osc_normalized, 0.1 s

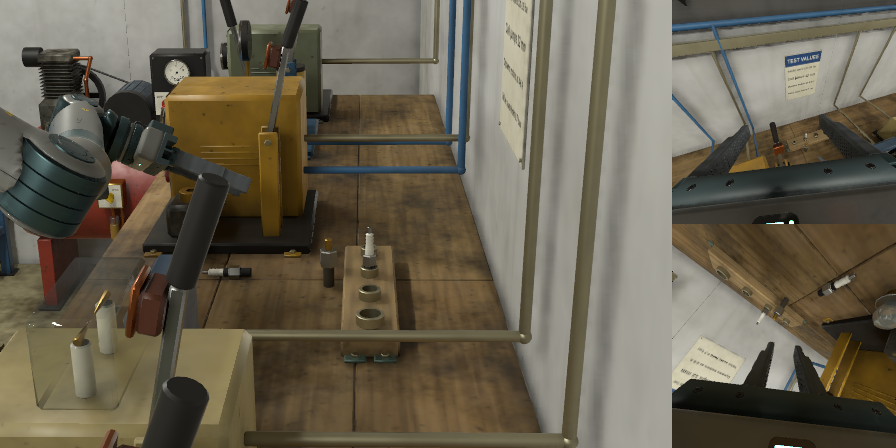R 594 129 161, 89 18 -43, -36 85 -38, 36. L 547 296 568, 83 -25 -50, -24 -97 8, 128. Camera 789 -1267 612, -3 94 -35, 100 3 -1

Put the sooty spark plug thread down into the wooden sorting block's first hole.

[-0.058, 0.018, -0.089, 0.102, 0.093, -0.134, 0.43, 0.000, 0.000, 0.000, 0.000, 0.000, 0.000, -1.00]
